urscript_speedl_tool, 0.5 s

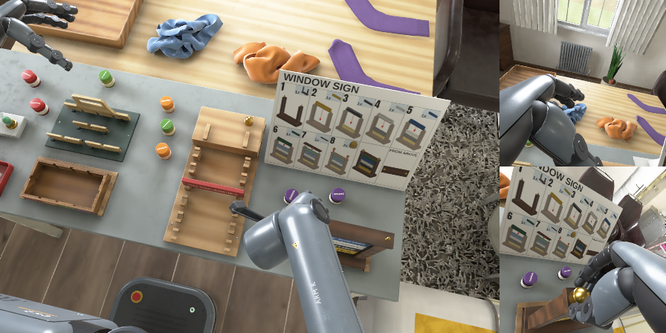R 103 778 184, 2 100 0, 73 -1 68, 21, tips 17 27 124, 25 65 125, 6 65 125, -13 40 66. L -333 541 461, 74 67 8, 14 -3 -99, 96, tips 17 13 122, 29 -106 123, 6 -107 125, -18 -107 121. Base. Camera 1858, 0 93 36, 100 0 0

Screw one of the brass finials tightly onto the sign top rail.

speedl(in_tool([0.000, 0.002, 0.000, 0.01, -0.01, 1.23]), a=5) # right
rq_move(249) # right
set_thumb([0.005, 0.040, -0.014]) # right
set_index([-0.001, -0.020, -0.007]) # right
set_middle([0.000, -0.024, -0.009]) # right
set_ring([0.001, 0.001, -0.004]) # right
speedl(in_tool([0.000, 0.000, 0.000, 0.00, 0.00, 0.00]), a=5) # left
rq_move(0) # left
set_thumb([0.000, 0.000, 0.000]) # left
set_index([0.000, 0.000, 0.000]) # left
set_middle([0.000, 0.000, 0.000]) # left
set_ring([0.000, 0.000, 0.000]) # left
set_base([0.000, 0.000, 0.000])
